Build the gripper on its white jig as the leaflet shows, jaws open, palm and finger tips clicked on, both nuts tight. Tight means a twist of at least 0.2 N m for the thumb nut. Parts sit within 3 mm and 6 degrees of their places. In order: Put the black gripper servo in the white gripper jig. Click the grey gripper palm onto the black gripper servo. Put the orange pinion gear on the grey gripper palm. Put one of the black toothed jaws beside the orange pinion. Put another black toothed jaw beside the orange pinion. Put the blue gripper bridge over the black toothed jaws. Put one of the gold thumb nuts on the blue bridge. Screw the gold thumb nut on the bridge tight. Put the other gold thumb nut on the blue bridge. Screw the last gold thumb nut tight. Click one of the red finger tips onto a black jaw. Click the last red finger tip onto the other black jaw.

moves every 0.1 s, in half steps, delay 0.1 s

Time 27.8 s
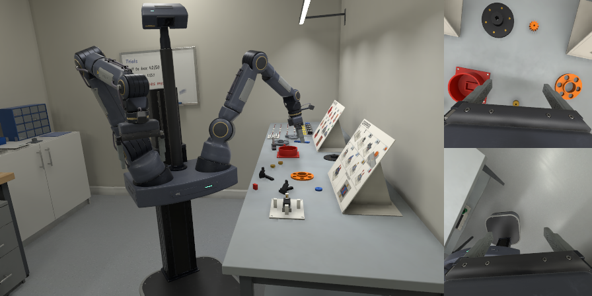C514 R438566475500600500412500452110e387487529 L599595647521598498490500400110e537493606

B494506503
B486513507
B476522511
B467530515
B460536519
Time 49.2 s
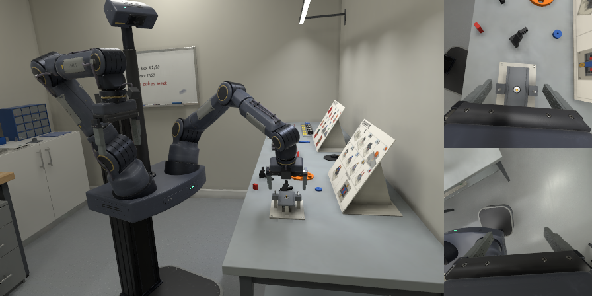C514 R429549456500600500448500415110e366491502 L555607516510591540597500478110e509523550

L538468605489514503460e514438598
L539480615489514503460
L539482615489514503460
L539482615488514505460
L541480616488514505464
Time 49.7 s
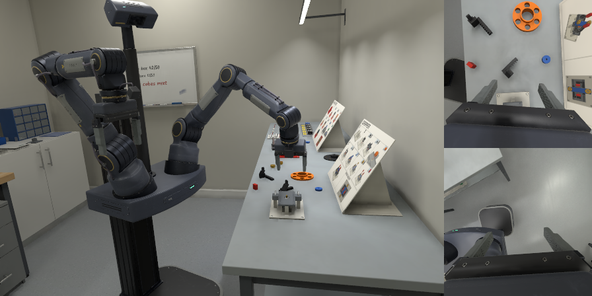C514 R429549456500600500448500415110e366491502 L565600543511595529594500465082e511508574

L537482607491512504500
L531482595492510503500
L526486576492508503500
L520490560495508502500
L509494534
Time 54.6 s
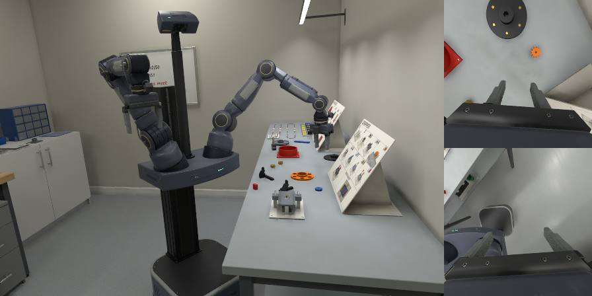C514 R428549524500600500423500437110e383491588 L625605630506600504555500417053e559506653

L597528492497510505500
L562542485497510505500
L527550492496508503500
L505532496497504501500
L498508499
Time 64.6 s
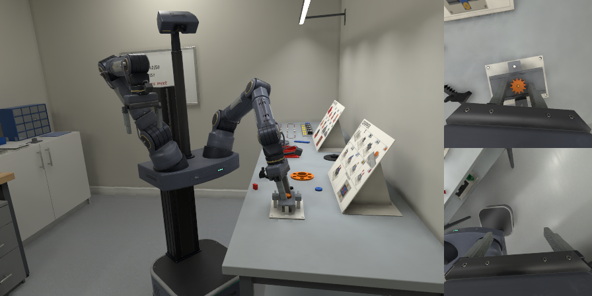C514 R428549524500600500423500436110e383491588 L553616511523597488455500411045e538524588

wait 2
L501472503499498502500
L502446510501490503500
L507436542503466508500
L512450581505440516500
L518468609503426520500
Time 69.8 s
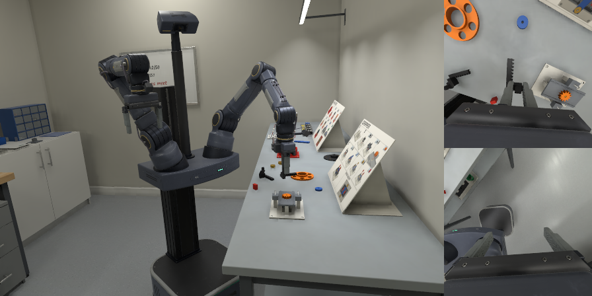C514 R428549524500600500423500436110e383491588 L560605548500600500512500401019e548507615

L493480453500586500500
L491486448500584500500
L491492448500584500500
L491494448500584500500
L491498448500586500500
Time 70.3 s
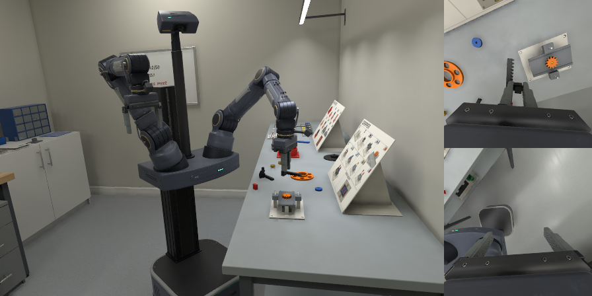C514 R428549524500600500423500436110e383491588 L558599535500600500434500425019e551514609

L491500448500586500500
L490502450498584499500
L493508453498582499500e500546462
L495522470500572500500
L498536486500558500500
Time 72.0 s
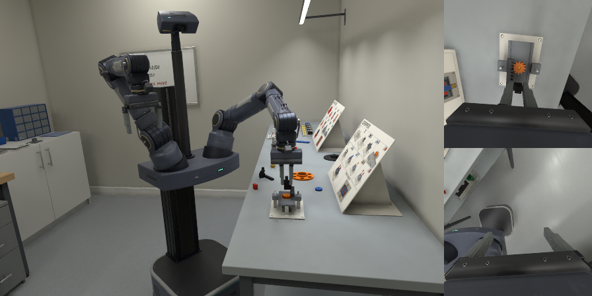C514 R428549524500600500423500436110e383491588 L555607519500600500402500520019e552529595

L501506503
L501506503
L499508502
L499508502
L501508503
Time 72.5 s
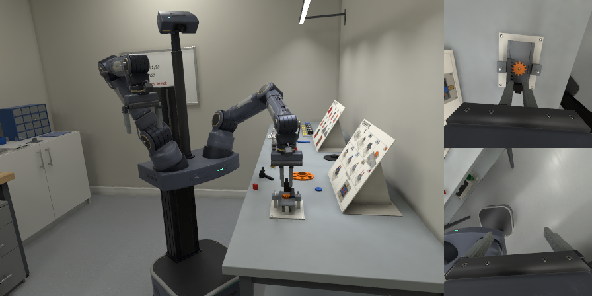C514 R428549524500600500423500436110e383491588 L555609519500600500402500520019e552530595

L501508503
L499508502
L499506502
hold
L498502504502500501500
hold
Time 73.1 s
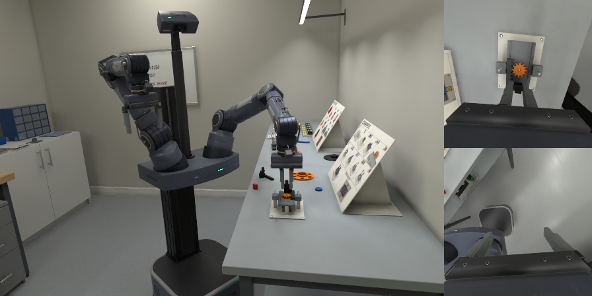C514 R428549524500600500423500436110e383491588 L555611519500600500402500520019e553531595

hold
L501498503500500500500
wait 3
L499498502500500500512
hold
hold
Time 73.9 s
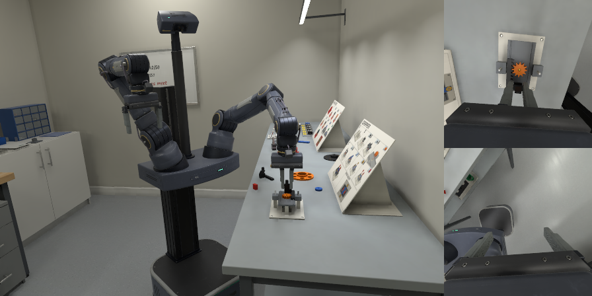C514 R428549524500600500423500436110e383491588 L555610519500600500402500520019e552531595

hold
hold
hold
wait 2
L498470504
L498440508503498499500
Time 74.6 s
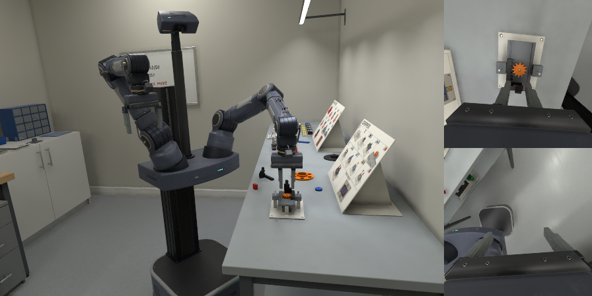C514 R428549524500600500423500436110e383491588 L555610519500600500402500520031e552531595

L493426535507490499500
L488438570514480498500
L483462606522474498500
L480486629523472499509
L478500637524470501500e511452569
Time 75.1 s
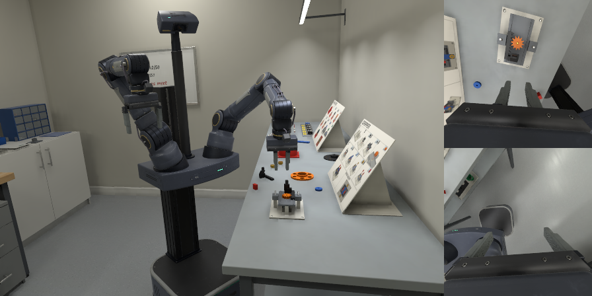C514 R428549524500600500423500436110e383491588 L552596535500599511400500506031e551519603

L475502643524468501500e510456571
L474502640526470502500
L473502639525470504500
L472502641524470506500
L473504639523470508500
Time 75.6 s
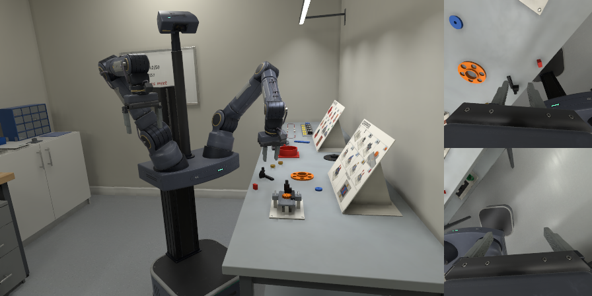C514 R428549524500600500423500436110e383491588 L546597571493595531402500478040e553507621

L474516628523470508500
L478530608520474508500
L485544569516480508500
L491550534512484506500
L494536511
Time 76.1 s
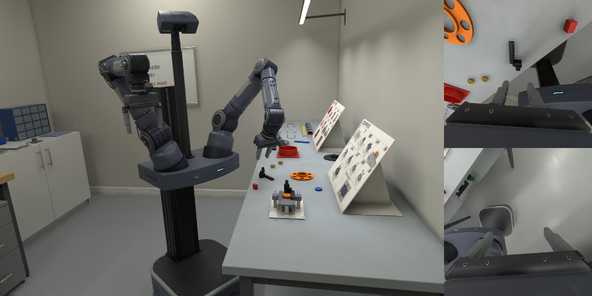C514 R428549524500600500423500437110e383491588 L541604597479588543410500457040e553503633

hold
L499500502500500500500
hold
L499502502
L500520500e513514493
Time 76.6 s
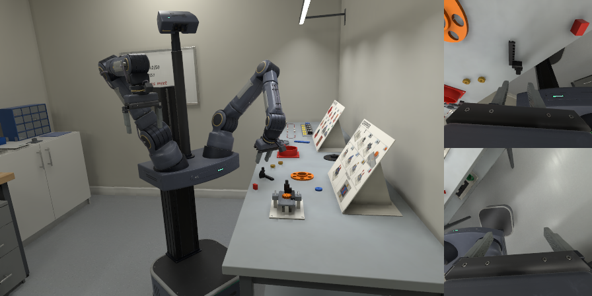C514 R428549524500600500423500436110e383491588 L541607597477586545411500455040e555505630

L502540501
L502550501500498500500
L501548503
L501540503
L498530504
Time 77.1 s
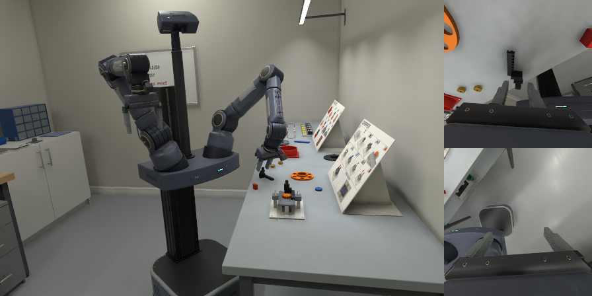C514 R428549524500600500423500436110e383491588 L541618597477586545411500454040e559511626

L499516502
hold
hold
hold
L499500502500500500460
hold
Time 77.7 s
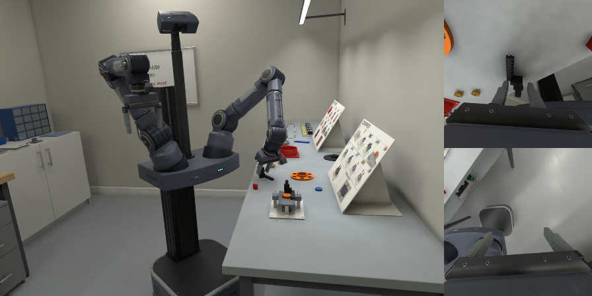C514 R428549524500600500423500436110e383491588 L541621597477586545411500454040e560513624

hold
hold
hold
hold
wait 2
L500466500
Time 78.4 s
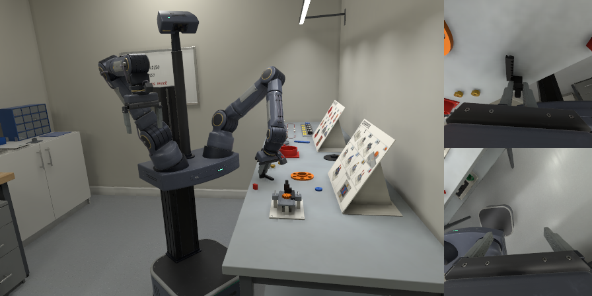C514 R428549524500600500423500436110e383491588 L541621597477586545411500454019e560513624

L498430499500496500500
L494398499498470499500
L493384492500440500500
L496390455500420500500
L502414413502412501500e490488515
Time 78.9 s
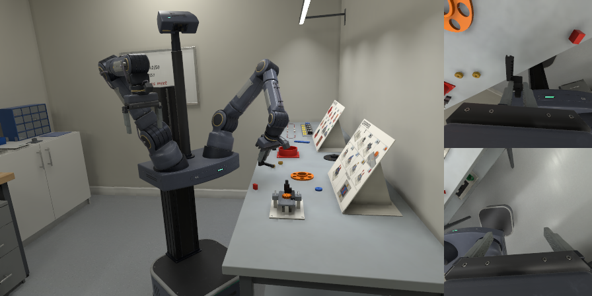C514 R428549524500600500423500436110e383491588 L541602596469587538423500436019e553502635

L506450379501410503500
L511478362499408502500
L511494353500408500500
L514498352498408499500
L516500353498408499500
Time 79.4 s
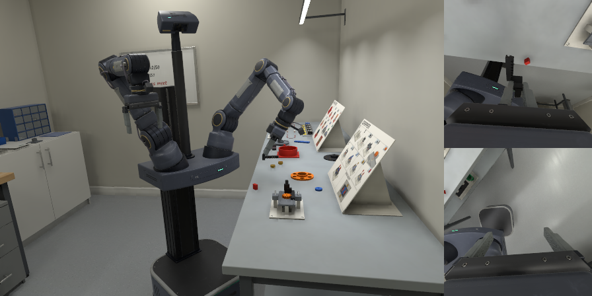C514 R428549524500600500423500436110e383491588 L542590566450587505492501400019e553503631

L519500352498406499500
L521500351498408499500
L523500356498410499500
L524502355498408499500
L524506364498410499500
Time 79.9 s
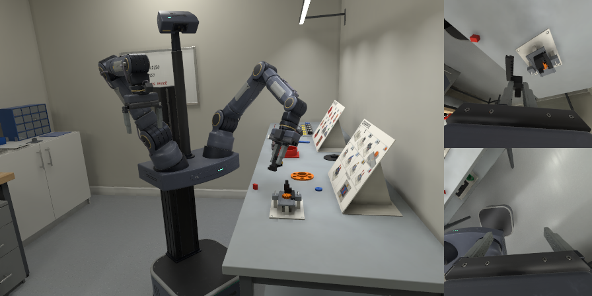C514 R428549524500600500423500436110e383491588 L547590527463587467568501426019e549507615

L520526389499420497500
L515548424497436496500
L509562462496460498500
L506558489
L502542501
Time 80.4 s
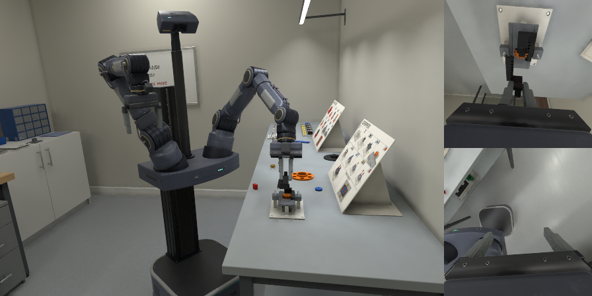C514 R428549524500600500423500436110e383491588 L551598503489587451598500479019e537511598

L501520503
L499508502e508508497
L501506503
L501504503
L499504502
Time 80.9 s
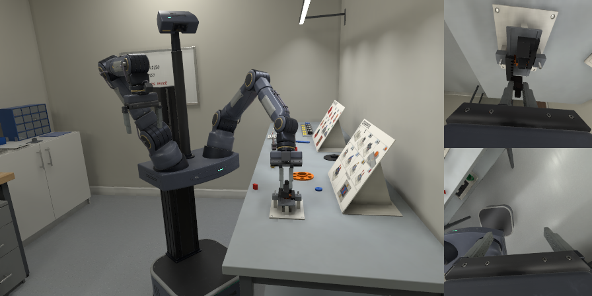C514 R428549524500600500423500437110e383491588 L552605502490586451598500480019e539514597

hold
hold
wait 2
L503502504
L502506505
L500508504
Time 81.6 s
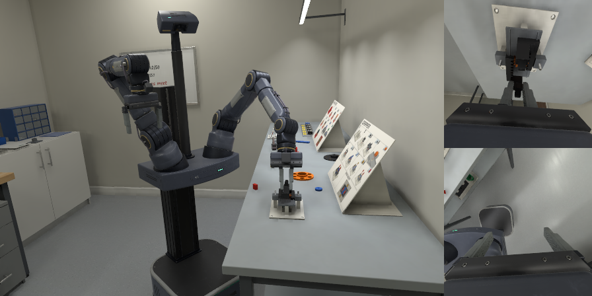C514 R428549524500600500423500436110e383491588 L552606502490586451598500480019e539515596

L499506502
L499506502
L499506502
L501508503
L501508503
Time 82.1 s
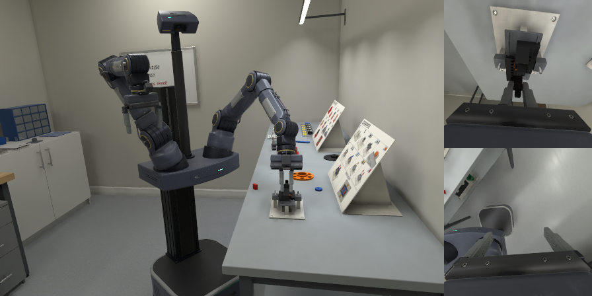C514 R428549524500600500423500436110e383491588 L552608503490586451598500480019e540516596

L501506503
L499504502
hold
hold
L501500503500500500512
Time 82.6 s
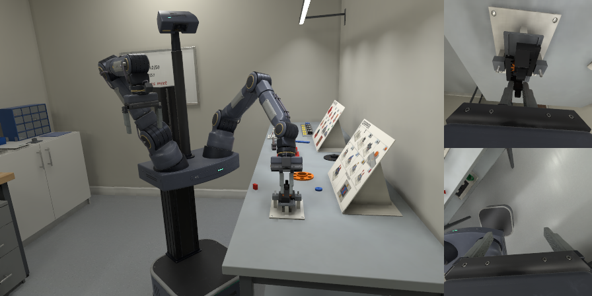C514 R428549524500600500423500436110e383491588 L552610503490586451598500480019e540517595

hold
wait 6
L499498502
hold
hold
hold
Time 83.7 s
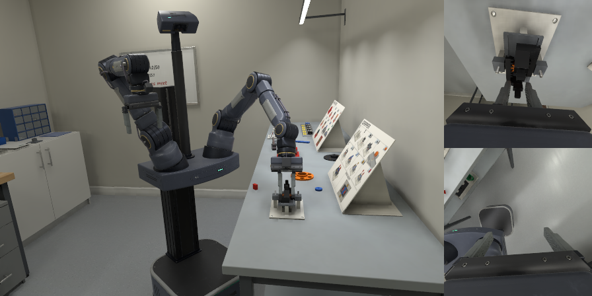C514 R428549524500600500423500436110e383491588 L552610503490586451598500480031e540517595

L499464502
L501432507
L508424536503502499500
L518440573508504497500
L530466603510504498500
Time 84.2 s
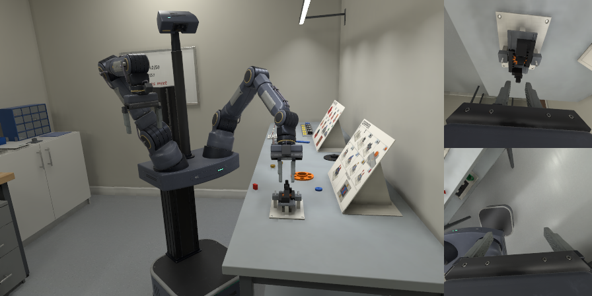C514 R428549524500600500423500436110e383491588 L553598507490587452598500479031e538511600

L536488622512506499540
L539500633513506498540
L538502635511506497540
L535502631510506498540e514472582
L537502632512506499540e510476580
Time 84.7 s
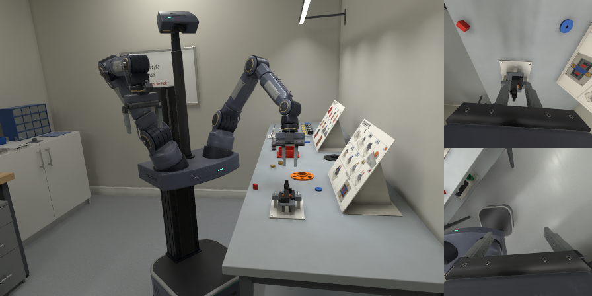C514 R428549524500600500423500436110e383491588 L562595539490591461597499475038e541499620

L538502635513506498540e503478576
L535502631511506497540e497480571
L535502631511506497539e493484569
L537502632513506498500
L536502634513504498500
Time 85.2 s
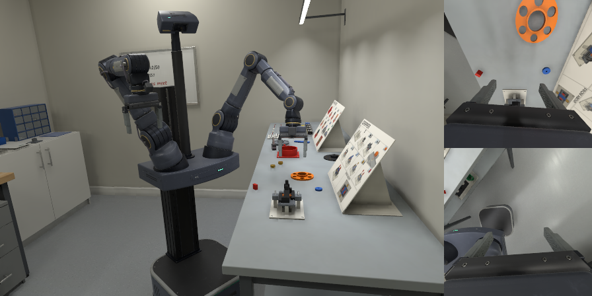C514 R428549524500600500423500437110e383491588 L573596573491595470595500470099e542493640

L536502634511504497500
L536502634511506497500
L538500630511506497500
L537500628511506497500
L537502632512506495500
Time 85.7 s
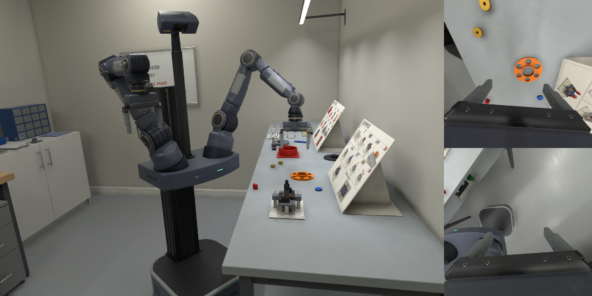C514 R428549524500600500423500436110e383491588 L583596608492598479594500465110e538490655

L536502629512504495500
L537500632511504497500
L537500632511506497500
L537500632511506497500
L536500629512504495500
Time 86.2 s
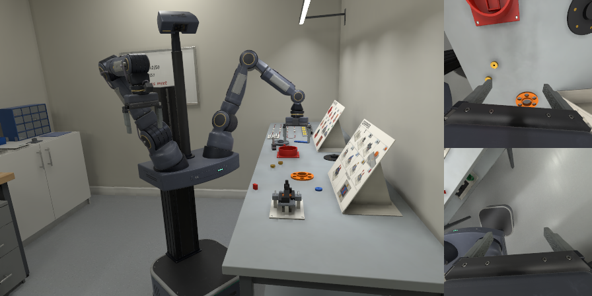C514 R428549524500600500423500436110e383491588 L593597642495599489592500461110e536490662

L537502628512504495500
L537502628511506497500
L537500632511506497500
L536500629510504494500
L536500629510504494500
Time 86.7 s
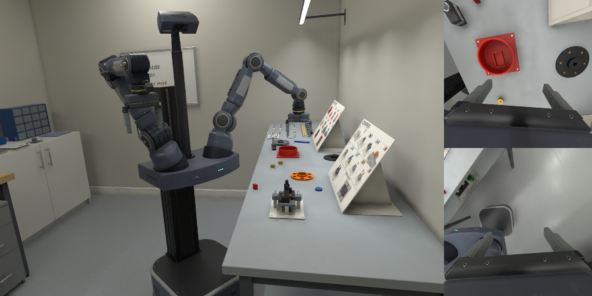C514 R428549524500600500423500436110e383491588 L603597676498600498590501456110e541493664

L538500630510506494500
L536500629510506494500
L536500629510504494500
L536500629512504495500
L538500630512506495500
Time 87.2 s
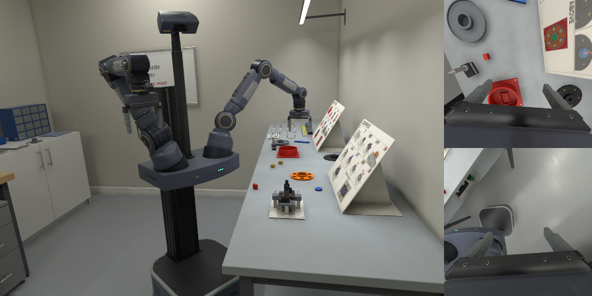C514 R428549524500600500423500436110e383491588 L614597711503600506588500453110e552501669

L537500628510506494500
L537500628510504494500
L536500625511504492500
L536506625511506492500
L536516618508506493500
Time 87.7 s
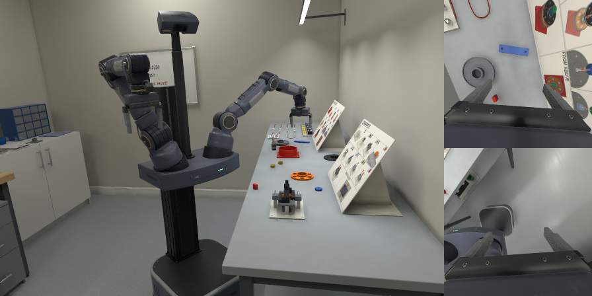C514 R428549524500600500423500436110e383491588 L624598744509598515586501448110e563518682

L528540594508504493500
L519564567508504493500
L513570536507504495500
L506564514506502497500
L503536499
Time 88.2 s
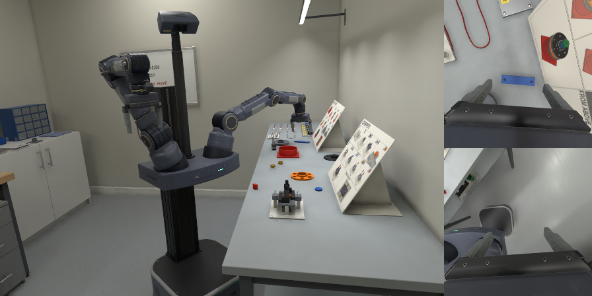C514 R428549525500600500423500436110e383491588 L630612764513597521583500445110e567541697

L499512497
hold
hold
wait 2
L497496496
L498496495
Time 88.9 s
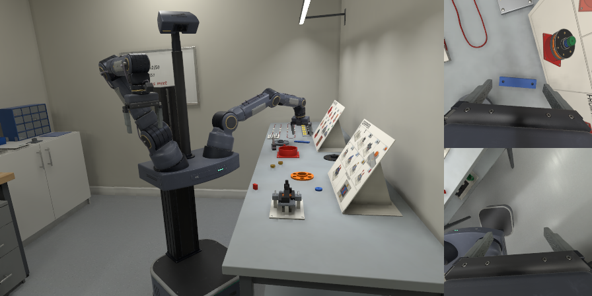C514 R428549525500600500423500436110e383491588 L630615763514597522583500445110e567542697

hold
hold
hold
L498518499
L496538498500502500500
L496546498
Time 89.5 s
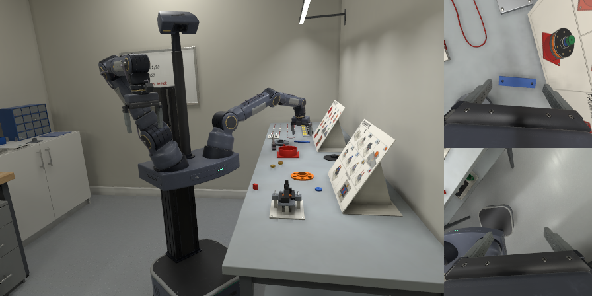C514 R428549524500600500423500436110e383491588 L630616763514597522583500445110e567542696

L496540498
L496534498
L498526499
L498514499
hold
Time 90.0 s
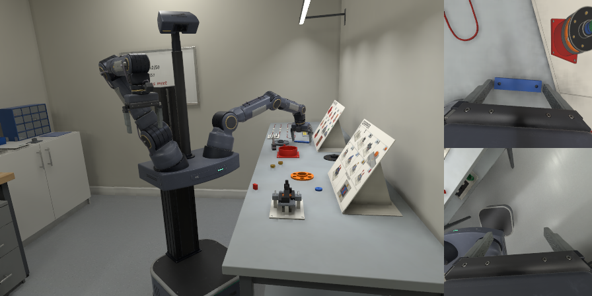C514 R428549524500600500423500436110e383491588 L629627763514597522583501444110e568547697

hold
L500496500501500498460
L500498500501500498460
L498498499500500500460
hold
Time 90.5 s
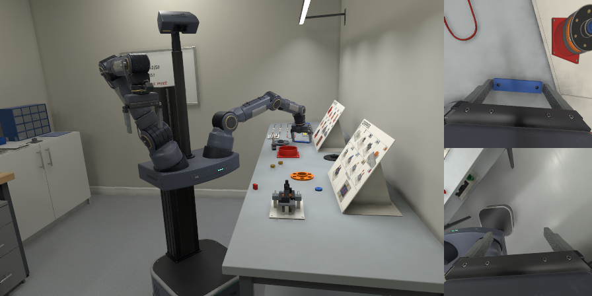C514 R428549525500600500423500436110e383491588 L630628763515596522583500444108e568547697

L496496500500500500460
L497498501500500500490
L498498499500500500490
L498498499500500500490
hold
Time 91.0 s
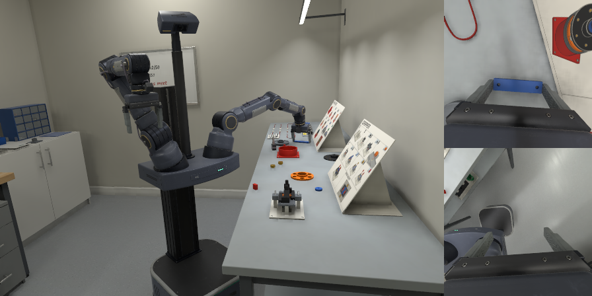C514 R428549525500600500423500436110e383491588 L629628763514597522583500444103e568547697

hold
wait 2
L498464499
L499426497500502500500
L499394497500514500500
L497382489500526500500
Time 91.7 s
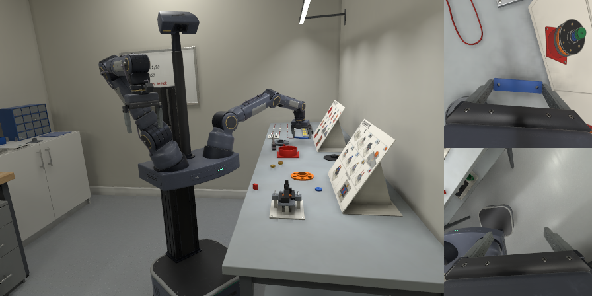C514 R428549524500600500423500436110e383491588 L630618763515597522582500443103e568543696

L487388460500534500500
L478414421500538500500
L470450389500538500500
L464478375499538502500
L461494367499538502500
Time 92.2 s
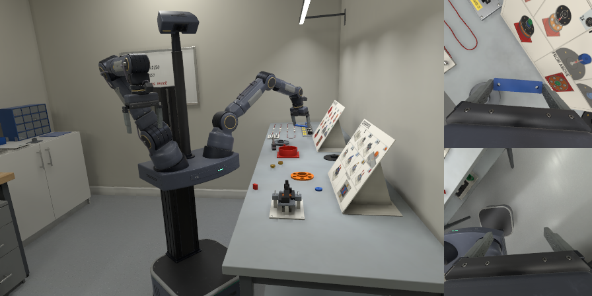C514 R428549524500600500423500437110e383491588 L625597745522596516560500420103e560518687

L461498367499538502500
L461500367497538501500
L462500370497538501500
L463500368499538502500
L461498371499536502500
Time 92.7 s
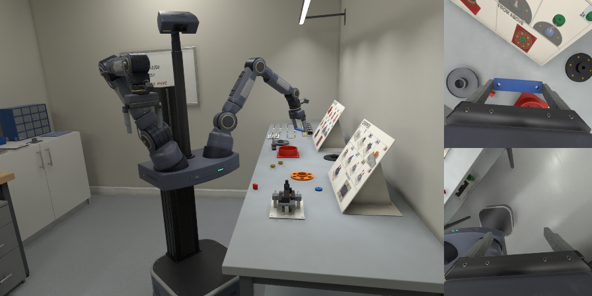C514 R428549524500600500423500436110e383491588 L615596711525596508529500404103e545498674

L461498367500538500500
L461498371500538500500
L463498368499538502500
L463498372499536502500
L462498370497538501500
